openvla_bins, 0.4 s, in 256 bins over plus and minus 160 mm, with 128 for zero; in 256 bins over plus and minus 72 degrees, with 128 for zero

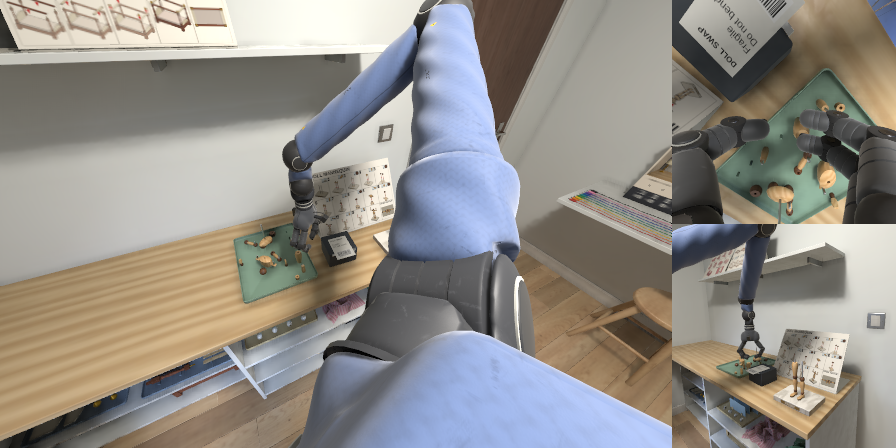R -107 72 877, 1 76 65, -40 60 -69, 31, tips 0 -28 159, 15 26 160, -15 26 160. Base. Head -56 40. Camera 725, 0 -76 -65

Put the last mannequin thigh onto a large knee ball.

96 148 133 128 128 127 52 128 128 128 128 128 128 128 128 128 128 128 128 128 128
